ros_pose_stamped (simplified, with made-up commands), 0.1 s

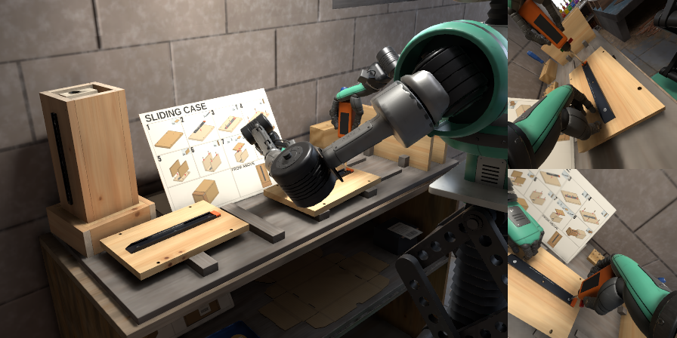R 425 -104 1025, 5 3 -100, 100 4 5, 36, tips 11 19 124, 22 69 125, 4 71 125, -12 73 122, -28 66 109. L 460 90 893, 1 -5 -100, 6 100 -5, 9, tips 15 -30 125, 15 -64 125, 6 -44 74, -10 -40 66, -21 -39 60. Base. Camera -309 1041 1454, 64 -67 -38, -73 -68 -3
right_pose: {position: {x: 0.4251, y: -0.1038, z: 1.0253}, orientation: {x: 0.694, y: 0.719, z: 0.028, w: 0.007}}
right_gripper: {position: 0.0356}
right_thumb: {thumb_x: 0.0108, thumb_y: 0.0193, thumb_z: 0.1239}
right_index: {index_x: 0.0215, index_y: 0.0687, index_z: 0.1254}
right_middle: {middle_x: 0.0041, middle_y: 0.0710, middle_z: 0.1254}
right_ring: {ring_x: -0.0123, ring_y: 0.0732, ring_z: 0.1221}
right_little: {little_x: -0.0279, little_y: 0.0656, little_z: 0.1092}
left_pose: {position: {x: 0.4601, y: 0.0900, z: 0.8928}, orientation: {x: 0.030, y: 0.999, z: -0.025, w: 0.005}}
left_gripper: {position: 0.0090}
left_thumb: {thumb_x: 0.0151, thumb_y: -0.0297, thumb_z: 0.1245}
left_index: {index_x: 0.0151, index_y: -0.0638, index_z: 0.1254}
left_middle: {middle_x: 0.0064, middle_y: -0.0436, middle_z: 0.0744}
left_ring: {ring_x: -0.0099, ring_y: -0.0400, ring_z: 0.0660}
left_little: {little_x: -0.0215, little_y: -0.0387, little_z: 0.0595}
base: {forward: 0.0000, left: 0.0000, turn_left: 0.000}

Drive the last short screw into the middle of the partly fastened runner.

right_pose: {position: {x: 0.4260, y: -0.1074, z: 1.0165}, orientation: {x: 0.701, y: 0.713, z: 0.019, w: 0.007}}
right_gripper: {position: 0.0205}
right_thumb: {thumb_x: 0.0177, thumb_y: 0.0563, thumb_z: 0.1124}
right_index: {index_x: 0.0205, index_y: 0.0502, index_z: 0.1199}
right_middle: {middle_x: 0.0042, middle_y: 0.0590, middle_z: 0.1219}
right_ring: {ring_x: -0.0123, ring_y: 0.0677, ring_z: 0.1206}
right_little: {little_x: -0.0278, little_y: 0.0664, little_z: 0.1092}
left_pose: {position: {x: 0.4599, y: 0.0899, z: 0.8834}, orientation: {x: 0.030, y: 0.999, z: -0.027, w: 0.001}}
left_gripper: {position: 0.0122}
left_thumb: {thumb_x: 0.0168, thumb_y: -0.0272, thumb_z: 0.1257}
left_index: {index_x: 0.0145, index_y: -0.0644, index_z: 0.1248}
left_middle: {middle_x: 0.0063, middle_y: -0.0434, middle_z: 0.0736}
left_little: {little_x: -0.0212, little_y: -0.0386, little_z: 0.0594}
base: {forward: -0.0001, left: 0.0000, turn_left: 0.000}
